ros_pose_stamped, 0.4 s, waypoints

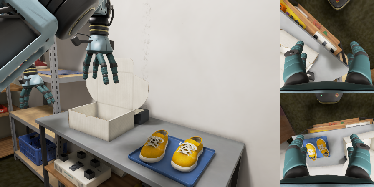R 474 -29 347, 0 0 -100, 0 100 0, 112, tips 19 -66 131, 19 66 131, -19 66 131, -19 -66 131. L 383 384 185, 9 -16 -98, -74 66 -17, 112, tips 19 66 131, 19 -66 131, -19 -66 131, -19 66 131. Base. Camera 151 -557 426, 68 70 -21, 72 -69 3
right_pose: {position: {x: 0.4739, y: -0.0295, z: 0.3467}, orientation: {x: 0.000, y: -1.000, z: 0.001, w: 0.001}}
right_gripper: {position: 0.1117}
right_thumb: {thumb_x: 0.0186, thumb_y: -0.0658, thumb_z: 0.1312}
right_index: {index_x: 0.0186, index_y: 0.0657, index_z: 0.1312}
right_middle: {middle_x: -0.0186, middle_y: 0.0657, middle_z: 0.1312}
right_ring: {ring_x: -0.0186, ring_y: -0.0657, ring_z: 0.1312}
left_pose: {position: {x: 0.3830, y: 0.3839, z: 0.1846}, orientation: {x: -0.405, y: 0.910, z: -0.091, w: 0.007}}
left_gripper: {position: 0.1117}
left_thumb: {thumb_x: 0.0186, thumb_y: 0.0660, thumb_z: 0.1311}
left_index: {index_x: 0.0186, index_y: -0.0661, index_z: 0.1310}
left_middle: {middle_x: -0.0186, middle_y: -0.0661, middle_z: 0.1310}
left_ring: {ring_x: -0.0186, ring_y: 0.0660, ring_z: 0.1311}
base: {forward: 0.0000, left: 0.0000, turn_left: 0.000}

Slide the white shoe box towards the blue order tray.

right_pose: {position: {x: 0.4735, y: -0.0294, z: 0.3470}, orientation: {x: 0.000, y: -1.000, z: 0.001, w: 0.000}}
left_pose: {position: {x: 0.4203, y: 0.3464, z: 0.1617}, orientation: {x: 0.031, y: 0.998, z: -0.021, w: 0.057}}
